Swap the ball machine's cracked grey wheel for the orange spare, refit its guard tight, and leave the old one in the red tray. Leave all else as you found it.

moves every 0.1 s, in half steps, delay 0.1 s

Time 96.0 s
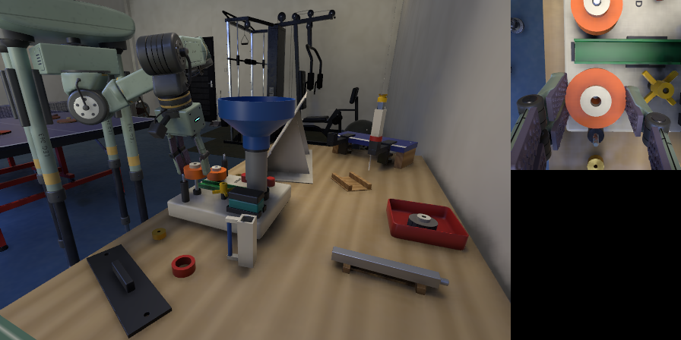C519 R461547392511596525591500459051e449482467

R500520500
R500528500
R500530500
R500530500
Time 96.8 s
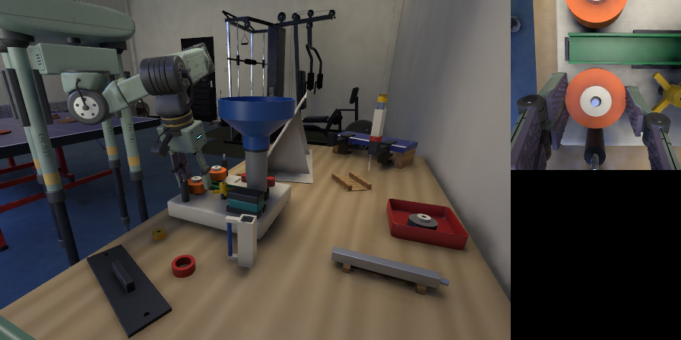C519 R461555392511596525591500459051e451485467

hold
hold
R500502500500500500517
hold
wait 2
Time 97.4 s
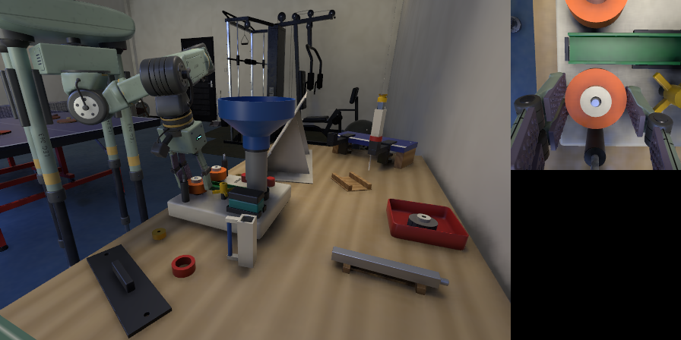C519 R461556392511596525591500459061e451485466

hold
hold
R500494500
R500482500
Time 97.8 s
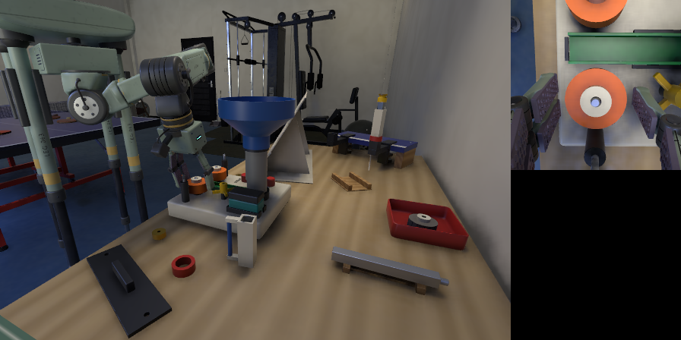C519 R461555392511596525591500459068e451485467

R500468500
R500460500
R496466489500496500497
R492476471499490502500
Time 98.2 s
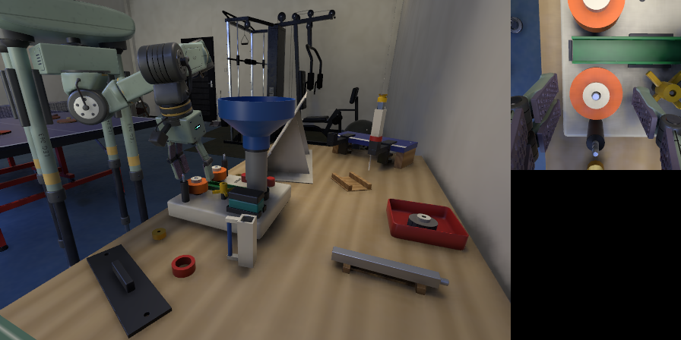C519 R461548392511596525592500460067e450482466

R485488448495478502492
R479500428492460503500
R474510412488446503491
R471518404486442502500
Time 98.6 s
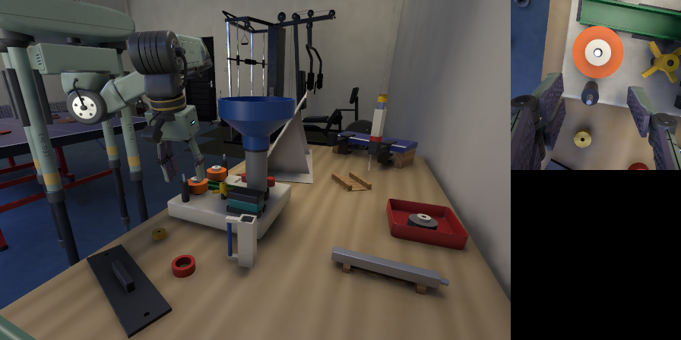C519 R457548377503598521599500485056e450483455

R471520399485438499491
R471520399486438498500
R471522399484438497491
R471524399485438495500
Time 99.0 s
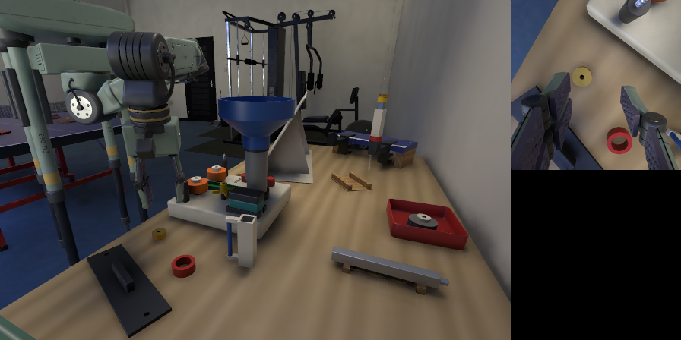C519 R451552356496599511596500529044e449486440

R473524400486438493492
R474522403486440491500
R478520416488452492494
R483516434492470494500
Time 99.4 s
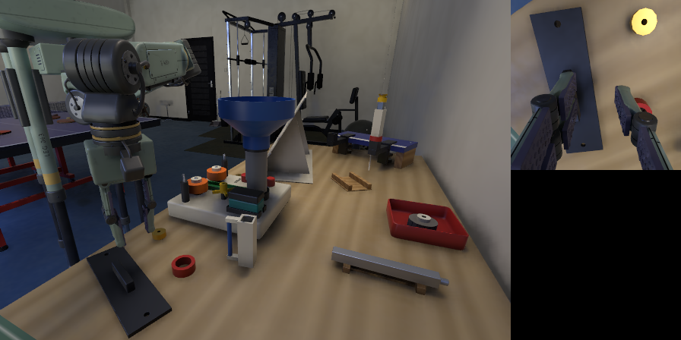C519 R445556337499600502576500565033e446488426

R488512456495486497500
R494506480
R500502496
hold
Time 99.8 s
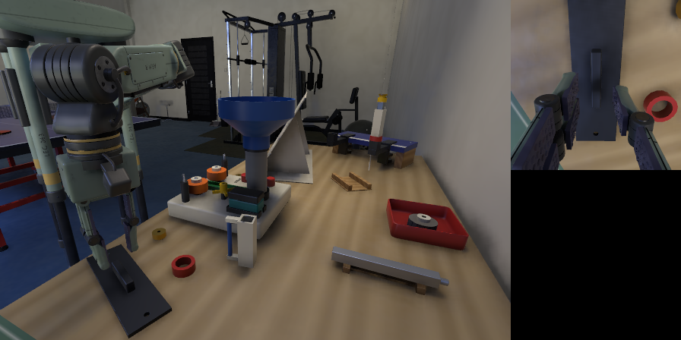C519 R444558331500600500572500570032e444490421

hold
R502518501
R502536501
R500544500
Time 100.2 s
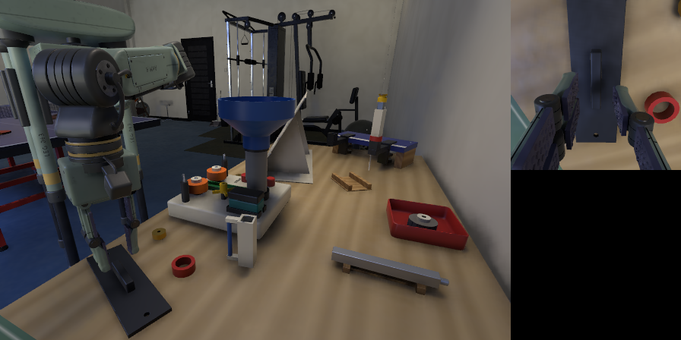C519 R444562331500600499572500570032e445491421

R501540498
R500532500
R500524500500500500475
R500512500
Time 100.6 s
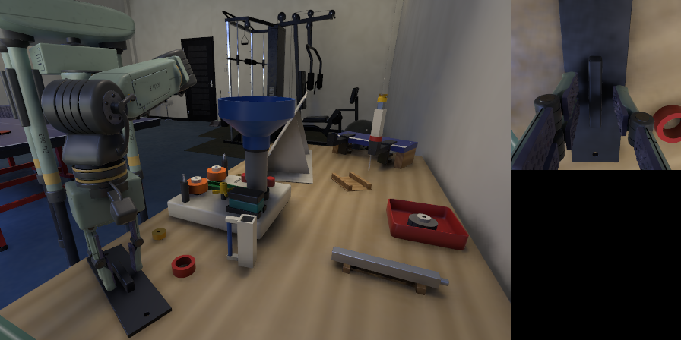C519 R444569331500600500572501570032e445495421

hold
hold
hold
hold
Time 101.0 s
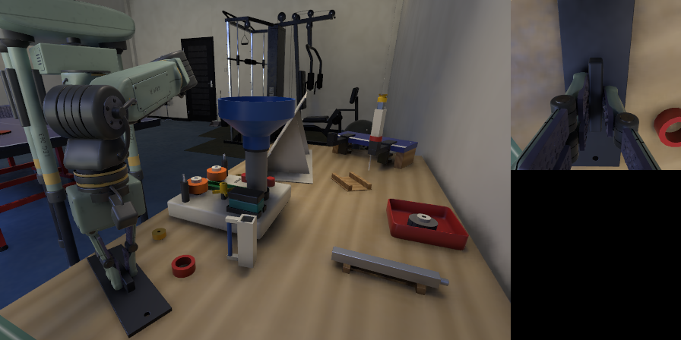C519 R444569331500600499572501570012e445495421

hold
hold
R500492500
R500482500
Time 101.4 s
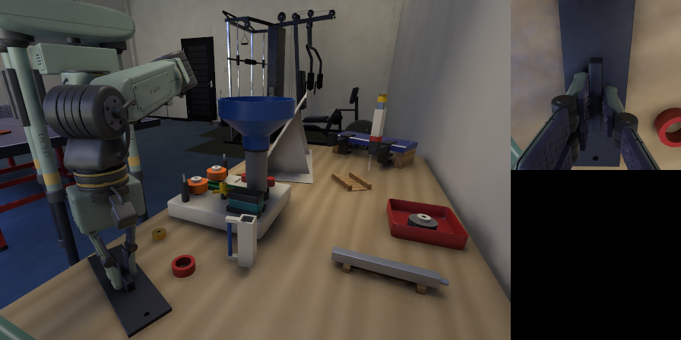C519 R444569331500600499572501570011e445495421

R501460503500504500500
R501440507500512500500
R503424521501524498500
R500420536500534500500e507472537
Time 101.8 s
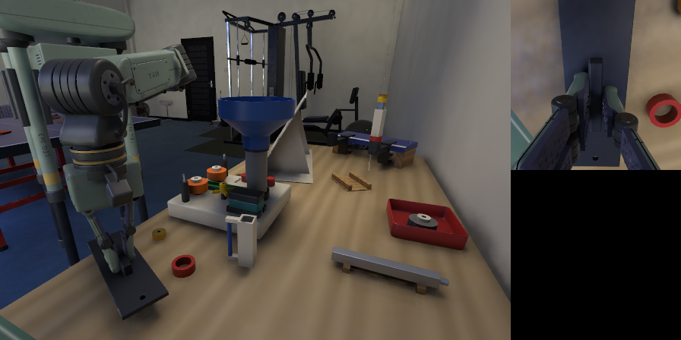C519 R444558333500600499578500563011e445489424

R506424552502538501500e517488553
R510432567502540501500e519488562
R514448576502538501500
R515458583502538501500e520498578
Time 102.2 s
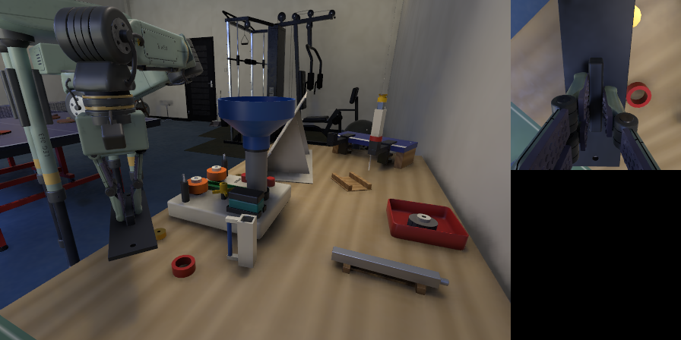C519 R445545344500600499591500542011e448487433

R520466587502540501500e524518583
R524476589502540501500e520518583
R524482589502538501500
R525486590502540501500
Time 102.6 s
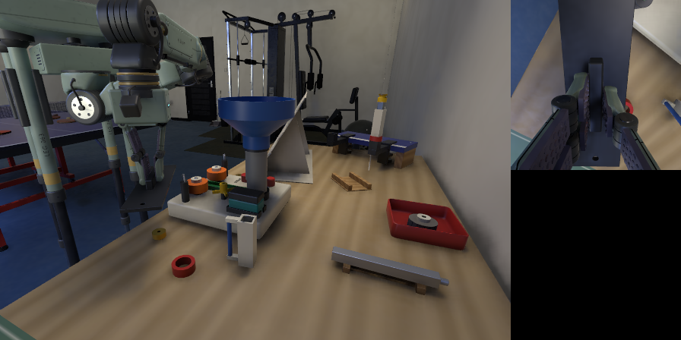C519 R450538364500600499599500511011e452488454

R531490593502540501500
R532494589502538501500e496502587
R534498590500540500500e491504587
R536500591500540500500
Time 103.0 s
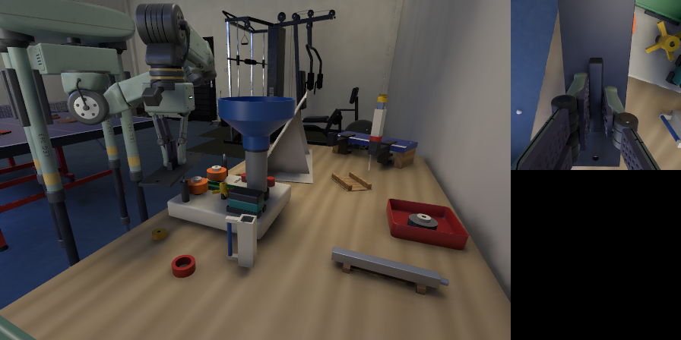C519 R457536384500600499598500482011e451489473

R537504584502538501500
R538508578502534501500
R531512564502522501500
R524514547
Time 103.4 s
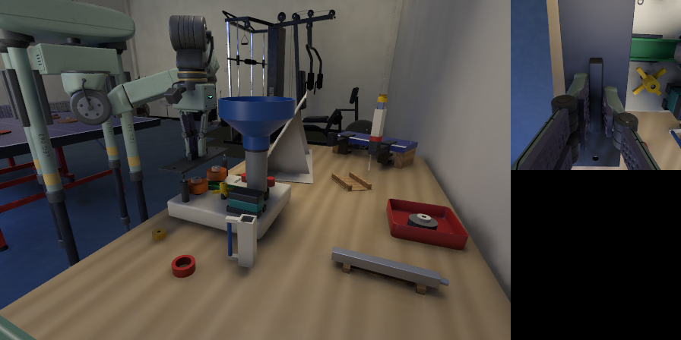C519 R464538400500600500591500460011e449494488

R515512525
hold
hold
hold
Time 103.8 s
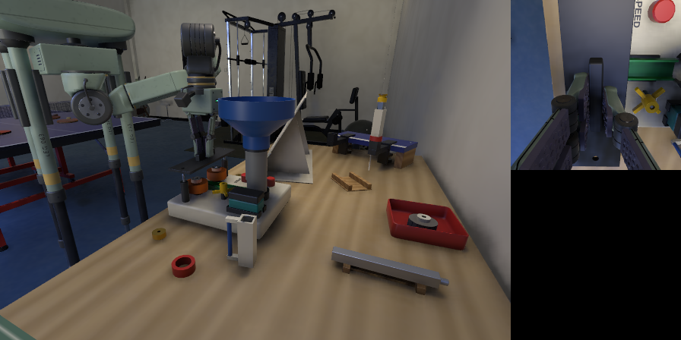C519 R466539403500600500591500459011e449495490

R500504500
R501508498
R499512497
R498514499
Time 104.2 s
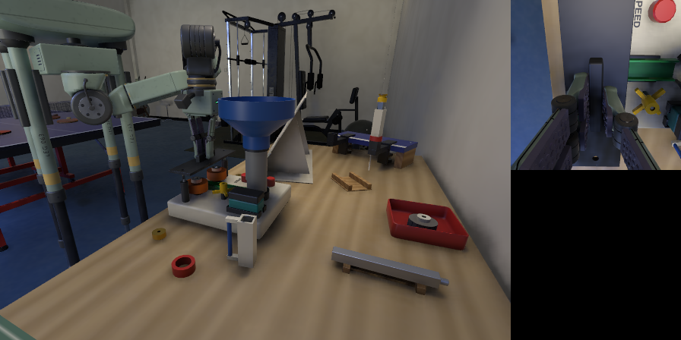C519 R466541403500600500591500459011e449496490

R499520502
R500526500
R500522500
R500512500
